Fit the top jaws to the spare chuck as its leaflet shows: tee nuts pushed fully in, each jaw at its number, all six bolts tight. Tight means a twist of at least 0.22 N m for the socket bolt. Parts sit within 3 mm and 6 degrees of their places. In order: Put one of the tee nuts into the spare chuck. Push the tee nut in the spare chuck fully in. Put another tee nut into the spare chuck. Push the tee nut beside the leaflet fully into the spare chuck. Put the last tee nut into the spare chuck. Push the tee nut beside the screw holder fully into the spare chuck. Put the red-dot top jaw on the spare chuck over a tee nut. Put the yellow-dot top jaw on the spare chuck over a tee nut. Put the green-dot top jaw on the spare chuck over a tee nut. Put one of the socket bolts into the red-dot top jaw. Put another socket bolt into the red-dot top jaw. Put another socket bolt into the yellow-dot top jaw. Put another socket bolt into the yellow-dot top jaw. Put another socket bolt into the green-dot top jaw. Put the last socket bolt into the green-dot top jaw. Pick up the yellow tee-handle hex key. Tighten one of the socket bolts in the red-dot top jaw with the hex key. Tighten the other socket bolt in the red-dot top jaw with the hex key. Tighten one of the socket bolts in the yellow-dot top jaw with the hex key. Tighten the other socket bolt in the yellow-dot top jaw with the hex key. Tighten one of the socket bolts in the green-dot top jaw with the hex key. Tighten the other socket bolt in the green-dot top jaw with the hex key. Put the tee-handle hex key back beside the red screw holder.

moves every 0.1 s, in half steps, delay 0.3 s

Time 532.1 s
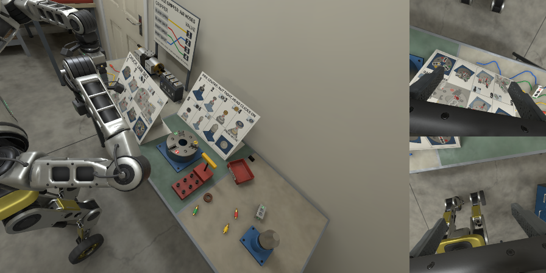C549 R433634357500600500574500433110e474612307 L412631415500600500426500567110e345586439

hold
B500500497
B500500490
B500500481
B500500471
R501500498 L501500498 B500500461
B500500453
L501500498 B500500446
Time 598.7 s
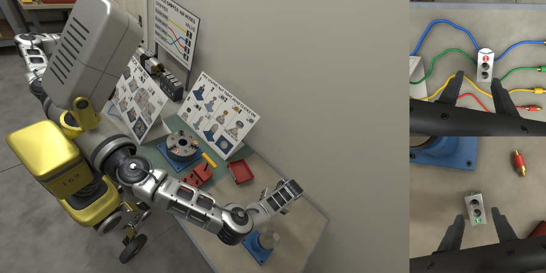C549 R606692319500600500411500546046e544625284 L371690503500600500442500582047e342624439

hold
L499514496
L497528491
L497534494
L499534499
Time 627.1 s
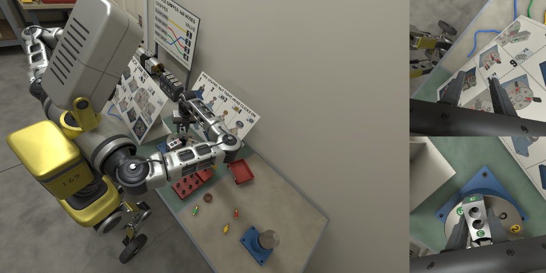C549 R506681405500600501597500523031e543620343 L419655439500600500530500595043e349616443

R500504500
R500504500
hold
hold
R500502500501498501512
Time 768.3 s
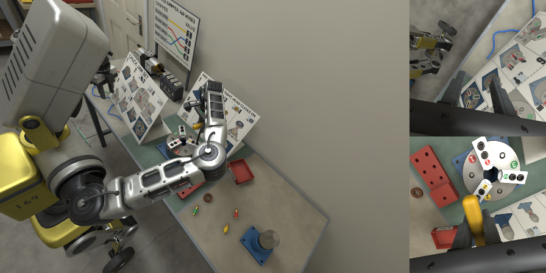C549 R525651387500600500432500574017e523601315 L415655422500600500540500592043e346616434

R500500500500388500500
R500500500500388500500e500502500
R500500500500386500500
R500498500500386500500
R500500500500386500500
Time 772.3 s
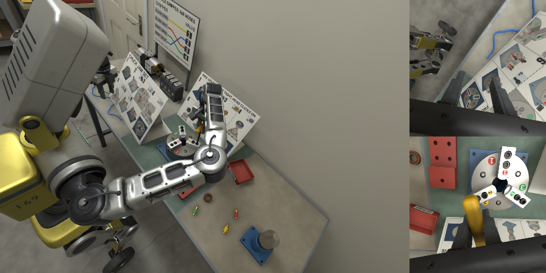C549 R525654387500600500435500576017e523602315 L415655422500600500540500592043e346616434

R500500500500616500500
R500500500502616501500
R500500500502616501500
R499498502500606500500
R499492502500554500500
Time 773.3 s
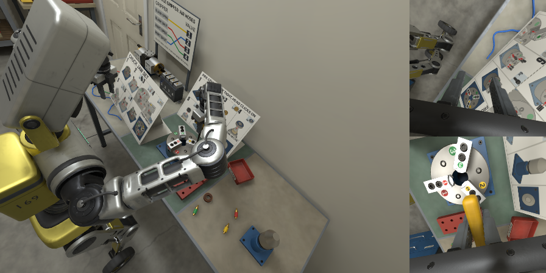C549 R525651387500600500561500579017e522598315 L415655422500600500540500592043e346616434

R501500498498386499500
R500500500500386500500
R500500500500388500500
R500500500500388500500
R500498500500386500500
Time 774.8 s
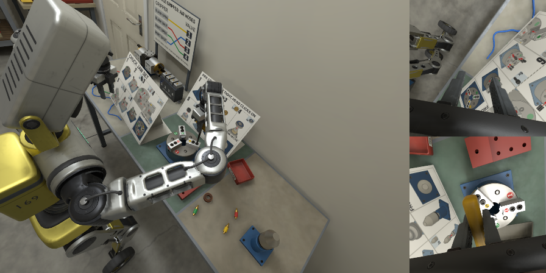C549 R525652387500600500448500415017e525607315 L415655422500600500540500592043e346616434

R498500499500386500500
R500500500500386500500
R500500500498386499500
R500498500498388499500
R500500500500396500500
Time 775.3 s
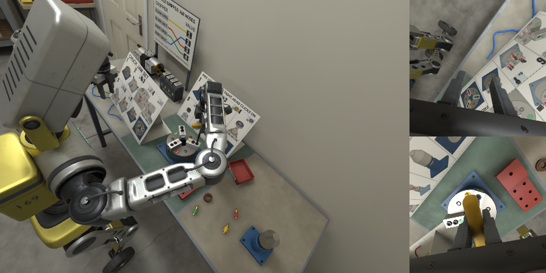C549 R525652387500600501552501415017e525609315 L415655422500600500540500592043e346616434

R500504500500434500500
R500506500
R500506500500496500500
R500508500
hold
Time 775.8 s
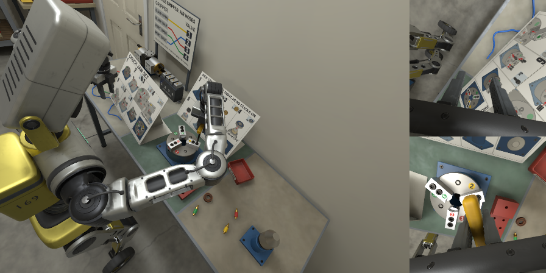C549 R525652387500600500595500470017e526611316 L415655422500600500540500592043e346616434

R499502502
hold
hold
R500500500502550501500e500492500
R500500500502600501500
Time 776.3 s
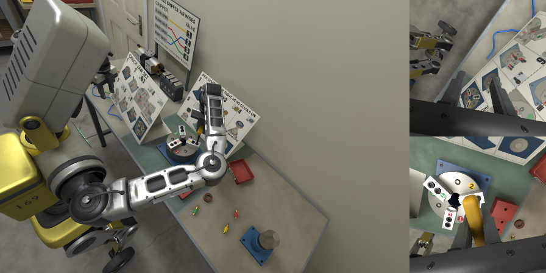C549 R525654387500600500596500471017e526611316 L415655422500600500540500592043e346616434

R500500500502614501500
R499500502502614501500
R499500502502616501500
R499500502500616500500e497488500
R500500500502616501500
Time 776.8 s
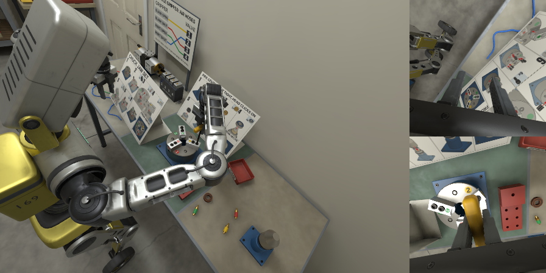C549 R525654387500600500544500410017e526610315 L415655422500600500540500592043e346616434

R500500500502616501500
R500500500502616501500
R499500502500616500500
R499500502500616500500
R500500500502616501500e497486500
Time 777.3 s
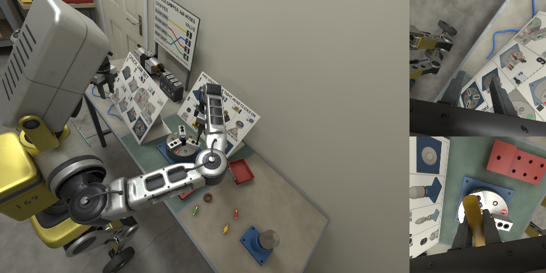C549 R525654387500600500448500414017e525607315 L415655422500600500540500592043e346616434

R500500500502616501500
R500500500502616501500
R499500502500616500500
R499500502500616500500
R498500499500616500500
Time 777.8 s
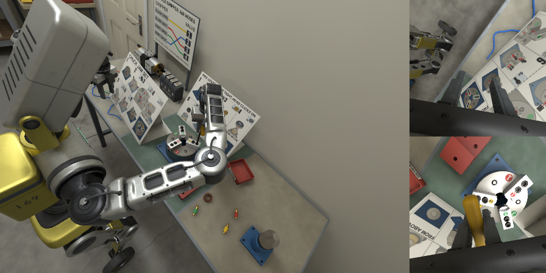C549 R525654387500600500400500508017e524605315 L415655422500600500540500592043e346616434

R498500499502616501500e496484499
R500498500502616501500
R499498502499616502500
R499500502499616502500
R500500500500616500500
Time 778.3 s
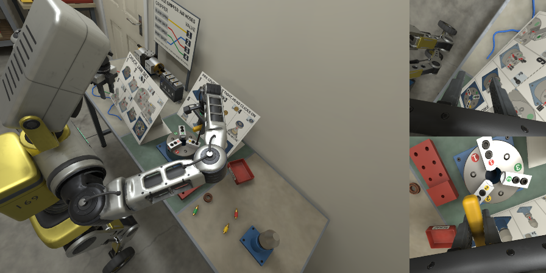C549 R525654387500600500474500597017e523601314 L415655422500600500540500592043e346616434

R500500500502616501500
R500498500502606501500
R499492502
R499484502500494500500
R499484502500438500500
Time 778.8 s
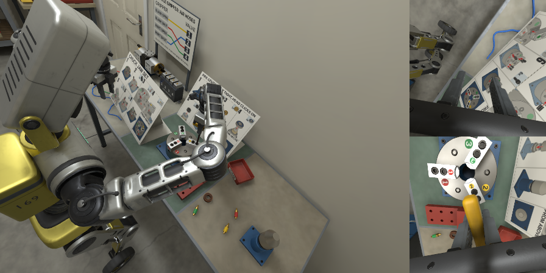C549 R525654387500600500573500568017e522599314 L415655422500600500540500592043e346616434

R500494500500402500500e503504500
R501502498500390500500
R501502498500388500500
R501500498500388500500
R500498500500388500500
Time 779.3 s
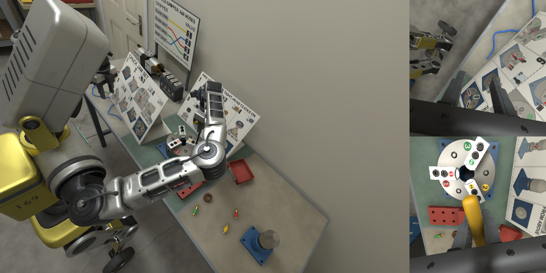C549 R525652387500600500534500594017e523599315 L415655422500600500540500592043e346616434

R500500500500386500500
R500500500501386498500
R500500500500386500500
R500500500500386500500e500504503
R499500502500386500500
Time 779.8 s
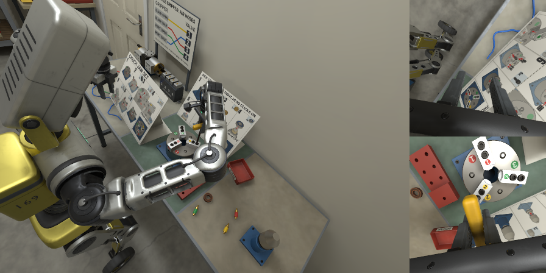C549 R525652387500600500432500574017e524603315 L415655422500600500540500592043e346616434

R500500500500388500500
R500500500500388500500
R500500500500386500500
R500498500500386500500
R500500500500386500500
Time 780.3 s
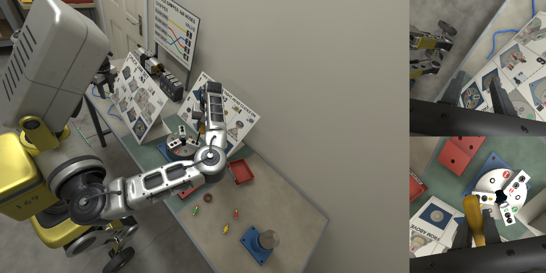C549 R525652387500600500407500464017e524606315 L415655422500600500540500592043e346616434

R500500500500386500500
R500500500500386500500e501504498
R500500500500386500500
R500500500500388500500
R500500500500388500500
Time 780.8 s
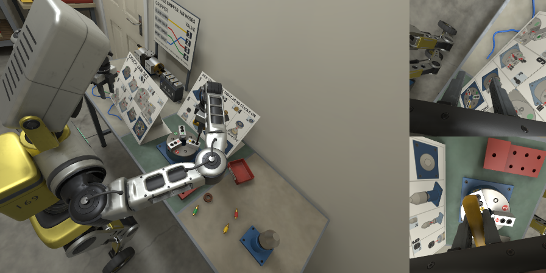C549 R525652387500600500489500401017e525608315 L415655422500600500540500592043e346616434

R500500500500386500500
R498500499498386499500
R500500500498394499500e499500502
R500502500500434500500
R500504500
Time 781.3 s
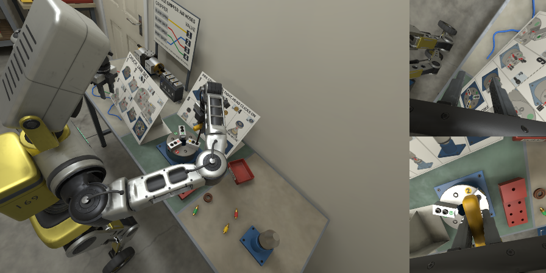C549 R525652387500600500583500444017e525610316 L415655422500600500540500592043e346616434

R500508500
R500508500500508500500
R499506502500548500500
R500502500500592500500
R500500500502610501500
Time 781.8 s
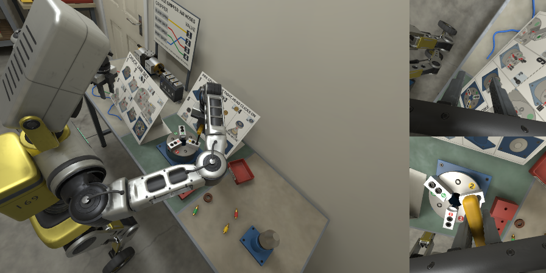C549 R525654387500600500595500470017e526611316 L415655422500600500540500592043e346616434

R500500500502614501500
R499500502500616500500e497488500
R497500500500608500500
R498500499502566501500
R500500500502522501500
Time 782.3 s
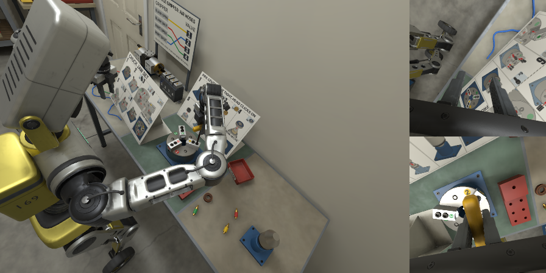C549 R525654387500600500524500403017e525609316 L415655422500600500540500592043e346616434

hold
hold
R499500502500544500500
R500500500500590500500
R500500500502604501500
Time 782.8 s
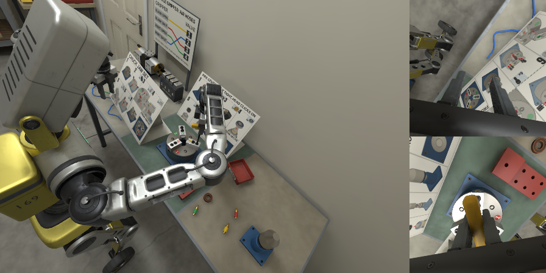C549 R525654387500600500495500400017e525609315 L415655422500600500540500592043e346616434

R500500500502604501500
R499500502500604500500
R499500502500606500500e496484502
R500500500500606500500
R498500499502604501500
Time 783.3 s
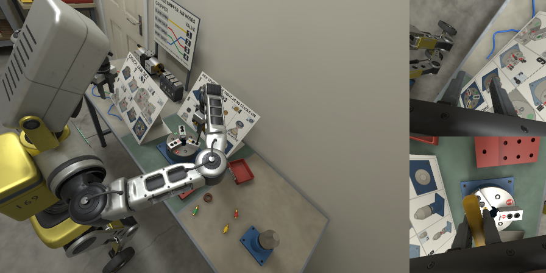C549 R525654387500600500422500437017e525608315 L415655422500600500540500592043e346616434

R500500500500604500500
R499500502500606500500
R499500502500606500500
R500500500500604500500
R500500500500606500500
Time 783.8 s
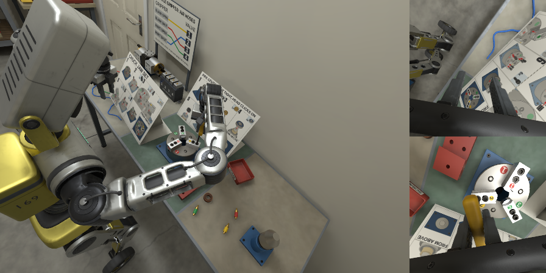C549 R525654387500600500405500532017e524605315 L415655422500600500540500592043e346616434

R500500500500606500500
R500500500500604500500e496486499
R500500500500602500500
R499500502500586500500
R499500502500568500500
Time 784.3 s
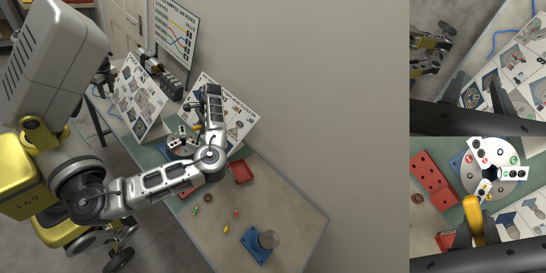C549 R525654387500600500487500599017e524602315 L415655422500600500540500592043e346616434

R500500500502562501500
R500500500502560501500
R499500502502560501500
R499500502500560500500
R499500502500560500500
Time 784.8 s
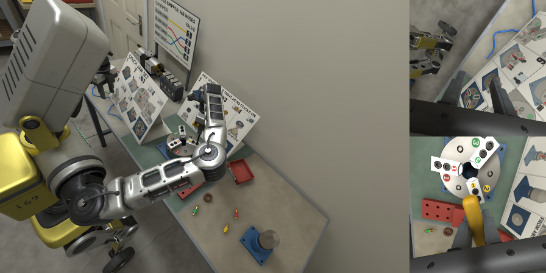C549 R525654387500600500548500588017e523600315 L415655422500600500540500592043e346616434

R499500502502558501500
R500500500502544501500
R499500502502530501500
R499500502500524500500e496490499
R499500502500522500500
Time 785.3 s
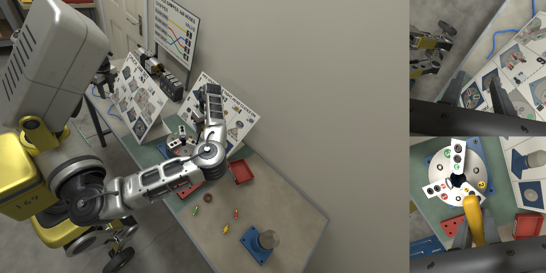C549 R525654387500600500586500550017e522599315 L415655422500600500540500592043e346616434

R500500500502522501500
R500500500502520501500
hold
R499500502500506500500
hold
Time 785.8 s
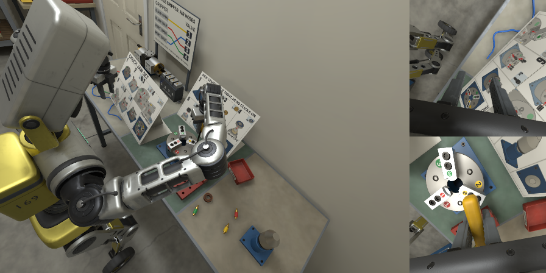C549 R525654387500600500595500531017e522597315 L415655422500600500540500592043e346616434

hold
R500498500502494501500
R500496500502484501500
R499490502500484500500
R499486502500484500500
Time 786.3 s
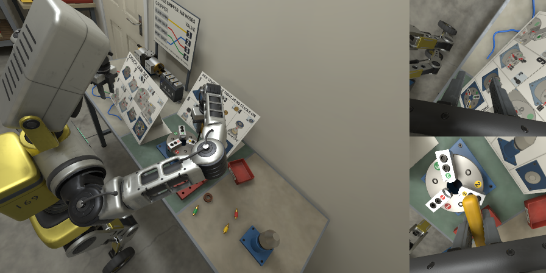C549 R525654387500600500595500531017e522597315 L415655422500600500540500592043e346616434

R499490502500450500500
R501496498500412500500
R501500498500396500500
R501500498500392500500
R500500500498390499500
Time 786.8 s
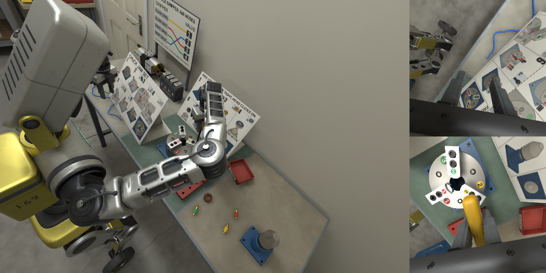C549 R525652387500600500574500568017e522598315 L415655422500600500540500592043e346616434

R500500500500392500500
R500502500500392500500
R500500500500392500500
R499500502500390500500e500504503
R500500500500398500500
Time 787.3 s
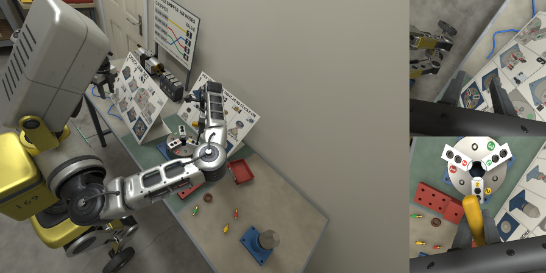C549 R525652387500600500479500598017e524602315 L415655422500600500540500592043e346616434

R500502500500438500500
R500506500500480500500
R500508500
R500508500
R500506500500506500500
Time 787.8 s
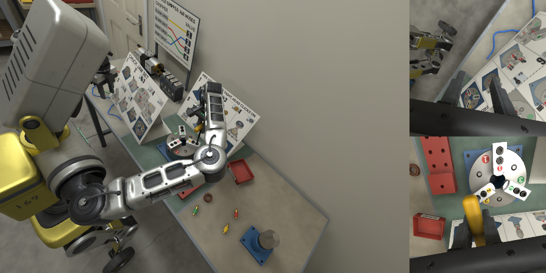C549 R525653387500600500421500561017e524604315 L415655422500600500540500592043e346616434

R500502500500510500500
hold
hold
R500498500500526500500
R500498500500554500500
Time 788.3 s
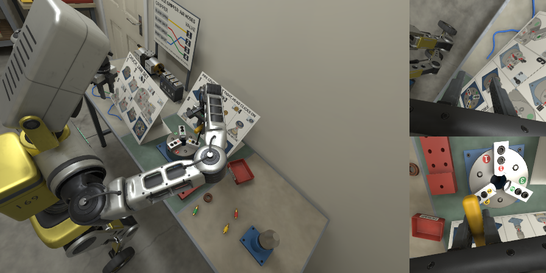C549 R525654387500600499424500565017e524604315 L415655422500600500540500592043e346616434

R499498502500564500500
R499498502500562500500
R499498502500546500500
R500498500500532500500
R500500500500494500500
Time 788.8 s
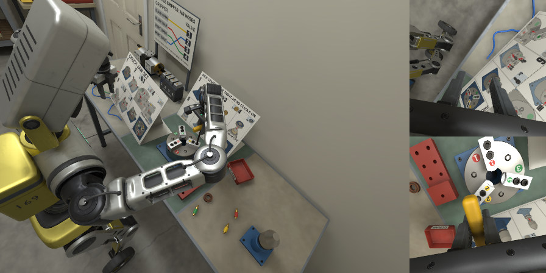C549 R525654387500600499456500590017e524603315 L415655422500600500540500592043e346616434

hold
hold
hold
hold
R500488500500496500500
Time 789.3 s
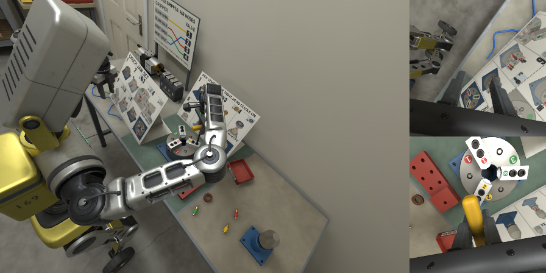C549 R525654387500600499460500592017e524603315 L415655422500600500540500592043e346616434

R500478500501490498500
R503476500501480498500
R507478501500466500500
R516480503500442500500
R523480504500416500500
R529480503500400500500
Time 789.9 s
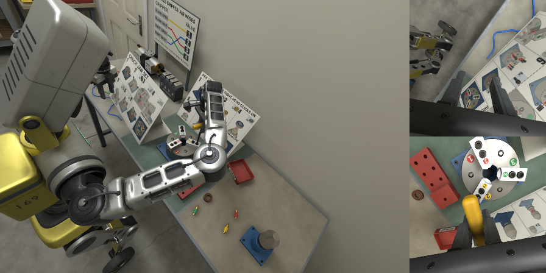C549 R526650387500600500449500586017e523602315 L415655422500600500540500592043e346616434

R531478503500392500500
R530478505500390500500
R530480505500390500500
R526482504500388500500
R521484503500388500500
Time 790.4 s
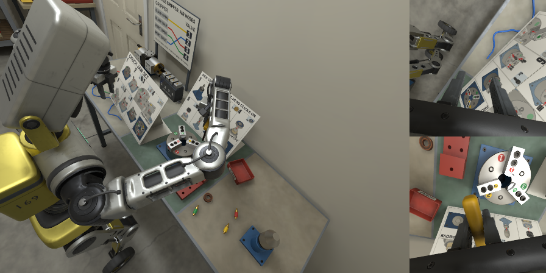C549 R534644388500600500400500506017e523603318 L415655422500600500540500592043e346616434

R515488504500388500500
R510490503501390498500
R502494501500390500500
R494500500498388499500
R483508501498388499500e501500496
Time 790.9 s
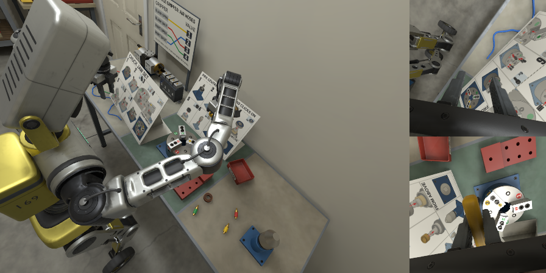C549 R539640389499600500438500422017e521603321 L415655422500600500540500592043e346616434

R472512499500390500500
R459518496500392500500
R449526496500396500500
R444530497499400502500
R449528498499408502500
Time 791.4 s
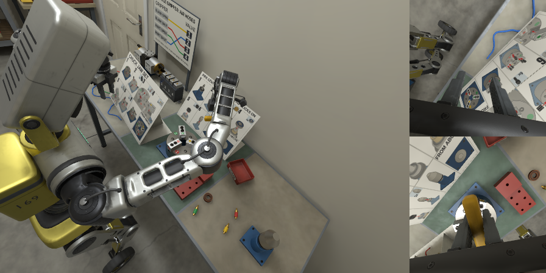C549 R534642389500600500538500408017e522605320 L415655422500600500540500592043e346616434

R462524499499430502500
R476522498500456500500
R487512500502478501500
R496504499
hold
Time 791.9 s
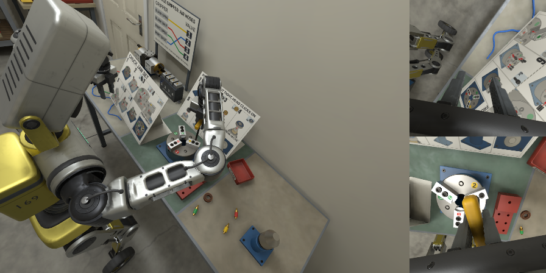C549 R521649388500600499593499464017e524609318 L415655422500600500540500592043e346616434

hold
R500504500
R500508500
R500508500
R502508501
